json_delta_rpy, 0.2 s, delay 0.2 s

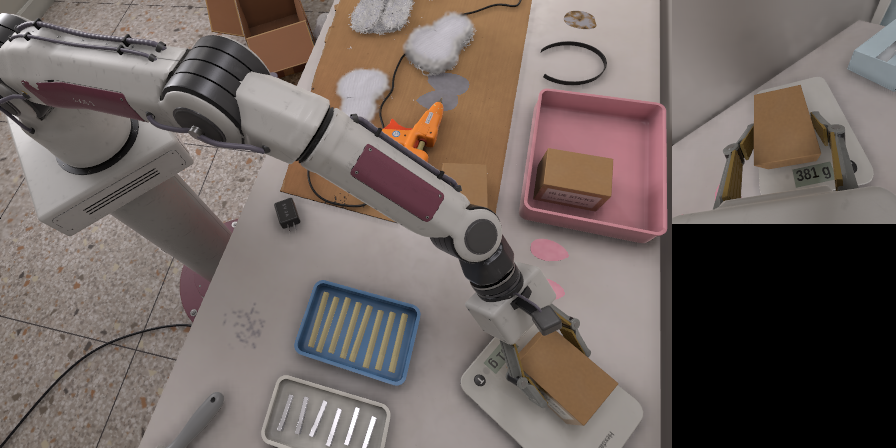R 445 -778 57, 12 -76 -64, -99 -16 0, 89. Camera 213 -686 721, 13 41 -90, 83 -54 -13

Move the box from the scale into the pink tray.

{"arm": {"grip": 0.51}}
